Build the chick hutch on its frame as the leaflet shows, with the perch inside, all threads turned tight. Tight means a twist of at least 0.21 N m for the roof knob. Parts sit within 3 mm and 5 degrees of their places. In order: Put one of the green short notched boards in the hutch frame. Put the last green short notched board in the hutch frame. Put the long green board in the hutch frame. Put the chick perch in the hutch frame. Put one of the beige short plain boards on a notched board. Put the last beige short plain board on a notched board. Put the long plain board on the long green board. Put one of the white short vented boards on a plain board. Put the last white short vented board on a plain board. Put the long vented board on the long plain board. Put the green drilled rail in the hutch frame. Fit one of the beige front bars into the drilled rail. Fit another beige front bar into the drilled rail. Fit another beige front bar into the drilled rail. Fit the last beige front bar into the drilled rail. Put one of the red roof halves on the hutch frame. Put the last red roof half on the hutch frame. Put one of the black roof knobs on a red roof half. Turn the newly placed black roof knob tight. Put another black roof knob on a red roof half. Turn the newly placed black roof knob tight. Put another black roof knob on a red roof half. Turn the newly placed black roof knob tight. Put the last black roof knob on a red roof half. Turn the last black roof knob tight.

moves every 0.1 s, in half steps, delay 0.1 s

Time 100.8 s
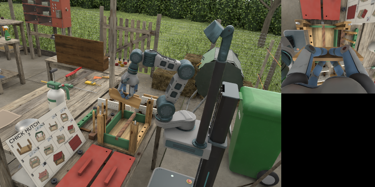C527 R489654533484599501457492590016t500483655i517500655m500518656r483500656e572603534

R457538412497500479500
R465542437499498478500t500521488m499467477r534499476
R480544461501498487500m499467477r534499476
R491542484m499467477r534499476
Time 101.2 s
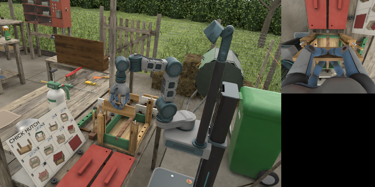C527 R481663515500600500456500590016t500483655i517500655m500518656r483500656e553600532

R499526498m499467477r534499476
Ri468499479m499467477r534499476
hold
R499500503
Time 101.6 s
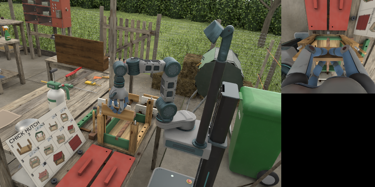C527 R480668514500600500455500589016t500483655i517500656m500518656r483500656e551600531

hold
hold
Ri468499478m499467477r534499476
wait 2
R500500500
R499502498504502500500
